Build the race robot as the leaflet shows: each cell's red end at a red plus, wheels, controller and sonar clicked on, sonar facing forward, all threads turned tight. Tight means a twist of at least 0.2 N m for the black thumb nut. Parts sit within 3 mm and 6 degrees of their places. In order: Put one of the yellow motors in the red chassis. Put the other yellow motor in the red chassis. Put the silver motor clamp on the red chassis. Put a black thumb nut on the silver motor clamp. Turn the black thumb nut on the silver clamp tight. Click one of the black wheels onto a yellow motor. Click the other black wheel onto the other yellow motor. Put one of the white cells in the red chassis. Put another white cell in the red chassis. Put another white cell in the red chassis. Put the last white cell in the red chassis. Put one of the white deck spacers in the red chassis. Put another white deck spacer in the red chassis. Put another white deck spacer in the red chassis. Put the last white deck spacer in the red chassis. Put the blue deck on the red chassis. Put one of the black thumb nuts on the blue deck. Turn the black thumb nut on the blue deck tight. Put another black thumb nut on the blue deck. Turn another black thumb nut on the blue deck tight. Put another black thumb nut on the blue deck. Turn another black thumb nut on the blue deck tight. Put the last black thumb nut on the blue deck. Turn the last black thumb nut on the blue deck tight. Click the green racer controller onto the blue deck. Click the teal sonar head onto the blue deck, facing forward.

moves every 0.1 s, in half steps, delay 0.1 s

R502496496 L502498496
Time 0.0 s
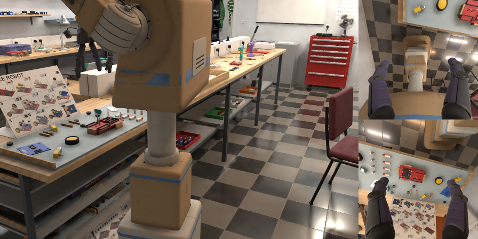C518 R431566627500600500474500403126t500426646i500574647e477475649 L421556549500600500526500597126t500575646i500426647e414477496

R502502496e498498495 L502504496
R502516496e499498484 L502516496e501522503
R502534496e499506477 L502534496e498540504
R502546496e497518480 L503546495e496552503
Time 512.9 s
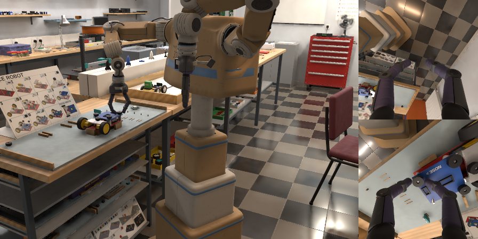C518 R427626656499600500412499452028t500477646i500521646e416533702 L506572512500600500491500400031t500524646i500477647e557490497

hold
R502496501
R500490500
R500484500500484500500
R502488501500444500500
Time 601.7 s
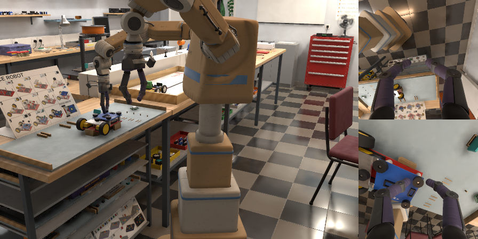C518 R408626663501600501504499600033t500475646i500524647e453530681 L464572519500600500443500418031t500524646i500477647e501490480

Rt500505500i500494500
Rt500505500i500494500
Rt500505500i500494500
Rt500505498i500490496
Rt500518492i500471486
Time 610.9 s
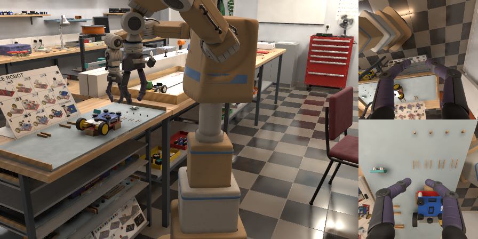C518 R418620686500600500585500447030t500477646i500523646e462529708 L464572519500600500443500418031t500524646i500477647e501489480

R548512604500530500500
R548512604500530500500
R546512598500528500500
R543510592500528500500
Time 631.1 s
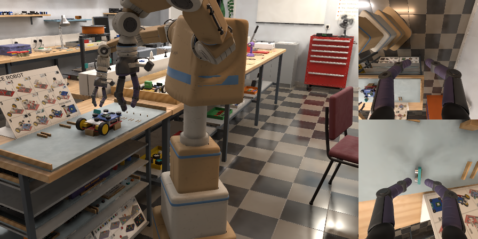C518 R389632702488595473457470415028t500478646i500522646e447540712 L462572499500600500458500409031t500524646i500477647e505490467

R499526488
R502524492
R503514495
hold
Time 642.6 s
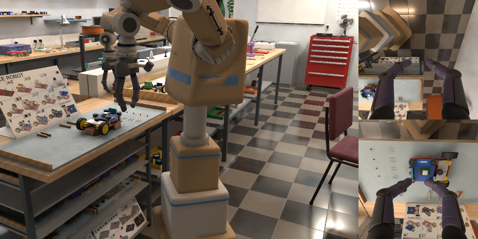C518 R419595650501600502453502412026t500478646i500521646e437507695 L462572499500600500458500409031t500524646i500477647e505489467

hold
hold
hold
hold
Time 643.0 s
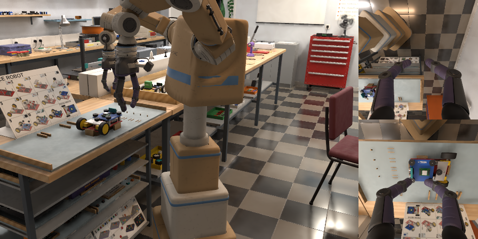C518 R419595650502600502453502412026t500478646i500521646e437506695 L462572499500600500458500409031t500524646i500477647e505490467

hold
hold
hold
hold
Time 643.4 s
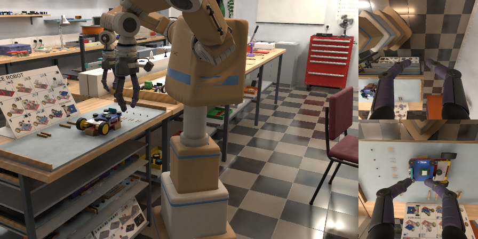C518 R419595650502600502453502412026t500478646i500521646e437506695 L462572499500600500458500409031t500524646i500477647e505490467

hold
hold
hold
hold
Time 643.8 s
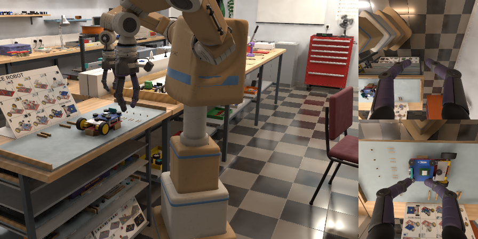C518 R419595650502600502453502412026t500478646i500521646e437506695 L462572499500600500458500409031t500524646i500477647e505490467

done
